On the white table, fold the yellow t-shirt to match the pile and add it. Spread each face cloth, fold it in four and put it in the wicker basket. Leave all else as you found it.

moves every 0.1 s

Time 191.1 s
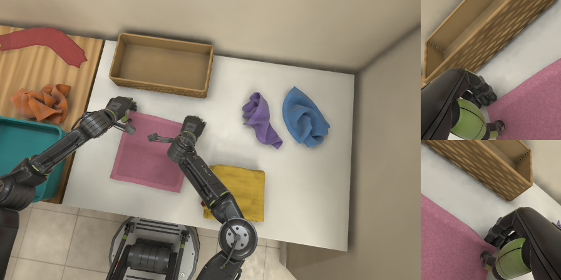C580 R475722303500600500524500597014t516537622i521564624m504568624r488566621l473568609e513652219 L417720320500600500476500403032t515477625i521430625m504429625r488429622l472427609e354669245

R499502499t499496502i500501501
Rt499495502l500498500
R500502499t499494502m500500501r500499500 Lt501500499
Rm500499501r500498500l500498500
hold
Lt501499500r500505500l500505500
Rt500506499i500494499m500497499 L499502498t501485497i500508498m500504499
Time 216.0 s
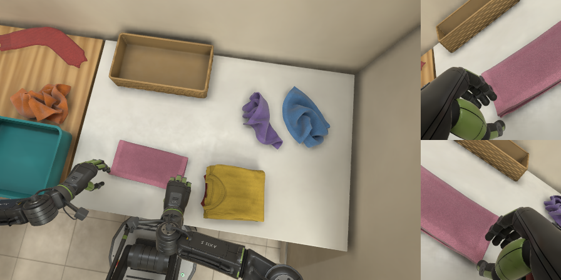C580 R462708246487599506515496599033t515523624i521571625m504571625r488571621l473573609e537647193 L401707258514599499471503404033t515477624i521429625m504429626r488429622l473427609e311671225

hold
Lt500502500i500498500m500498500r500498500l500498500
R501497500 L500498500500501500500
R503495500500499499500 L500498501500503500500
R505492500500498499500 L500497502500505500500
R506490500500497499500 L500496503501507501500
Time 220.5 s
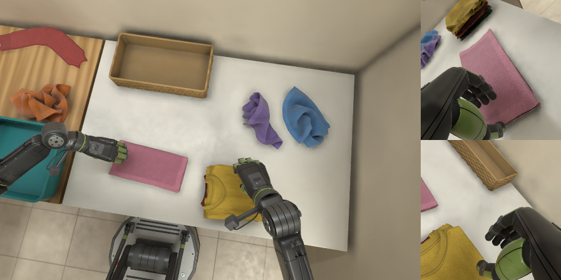C580 R518679256491600497472500596033t515523624i521571625m504571625r488571621l473573609e548640161 L407714277503600499403503525036t515479624i521428625m504427626r488427622l473425609e327668237

hold
L499501499
L501505498
L502509497
L502510496
L501508497
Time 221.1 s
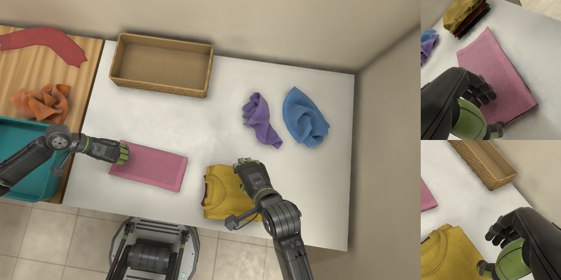C580 R518679256491600497472500596033t515523624i521571625m504571625r488571621l473573609e548640161 L408718276503600499403503525036t515479624i521428625m504427626r488427622l473425609e328670237

L501504498
L500502499
L499502499
L499502499
hold
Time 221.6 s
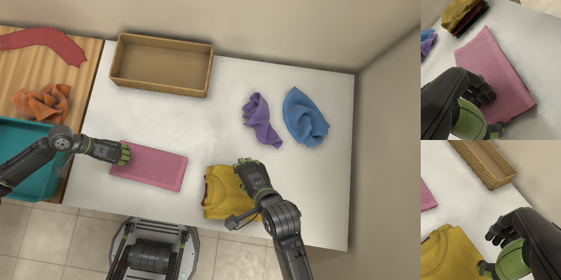C580 R518678256491600497472500596033t515523624i521571625m504571625r488571621l473573609e548640161 L409720275503600499403503525036t515479624i521428625m504428625r488427622l473425609e328671237

L499501499
L499502499
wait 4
L499502499t500495500i500504500m500505500r500505500l500504500
L500502499
L501502499t500495500i500504500m500505500r500505500l500505500
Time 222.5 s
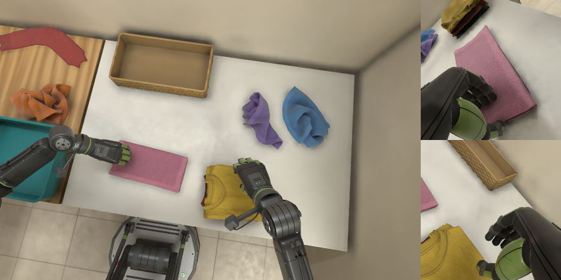C580 R518679256491600497472500596033t515523624i521571625m504571625r488571621l473573609e548640161 L409720275504600499403504525032t515477624i521429625m504430625r488430622l473427609e329671237

L501502499t500496500i500505500m500505500r500505500l500505500
L501502499t500496500m500505500r500505500l500505500
L501502499t500496500i500505500m500505500r500505500l500505500
L501502498t500495500i500505500m500505500r500505500l500506500
Lt500495500i500505500m500505500r500505500l500505500
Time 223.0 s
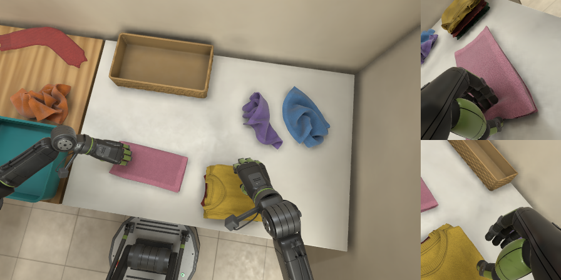C580 R518679256491600497472500596033t515523624i521571625m504571625r488571621l473573609e548640161 L411720275504600499403504525019t515471625i521436625m504437625r488438622l473436609e329671237

L500502499t500495500i500505500m500505500r500505500l500506500
L501503499t500494500i500505500m500505500r500506500l500506500
L501503498t500494500i500506500m500505500r500506500l500506500
L501502498t500492499i500506500m500505500r500506500l500506500
L501503498t500497499i500507500m500505500r500506500l500506500
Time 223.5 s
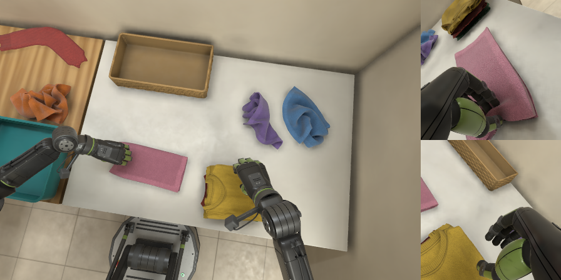C580 R518678256491600498472500596033t515523624i521571625m504571625r488571621l473573609e548640161 L412720275504600499403504525010t515468626i521443626m504444626r488446622l473445610e330671237

L501503498i500508499m500506500r500506499l500506500
Li500502499m500506500r500505499
L499503499m500506500
Lt501485496i499507497m500503498
Lt504466487i498518493m501507495
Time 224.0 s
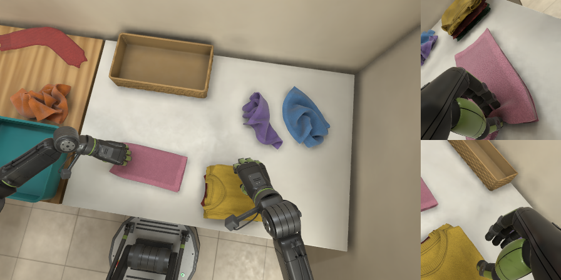C580 R518679256491600497472500596033t515523624i521571625m504571625r488571621l473573609e548640161 L413719274504600499403504525008t514471626i521446626m504449626r488453621l473451610e331671238

L498502500t507451474i497526487m501512492
Lt509449469i498528485m501514492
L498502499
L498502499t509450469i497528485
Li497529485m500515492
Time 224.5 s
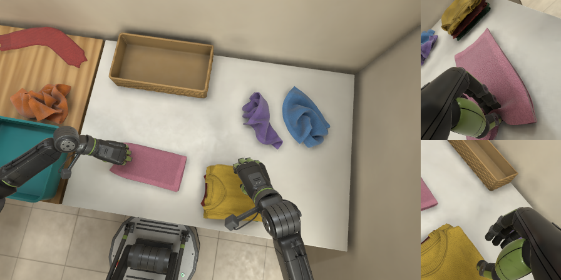C580 R518679256491600497472500596033t515523624i521571625m504571625r488571621l473573609e548640161 L413720275503600499403504525002t514466625i521449625m505448625r488453621l473451610e331671238

L498502499500501500500
Lt509449468i497529484m500516491
hold
L498501499
L499498499501500501500i497529484
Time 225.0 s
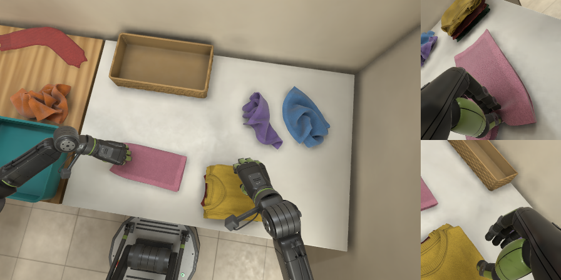C580 R518678256491600497472500596033t515523624i521571625m504571625r488571621l473573609e548640161 L413719274504600499404504526002t514467625i521450626m504449625r488453621l473451610e331671238

L501493499501500502500
L503488498501500502500t509448468
L505483497501500502500
L507480497501500503500
L509479497502500504500
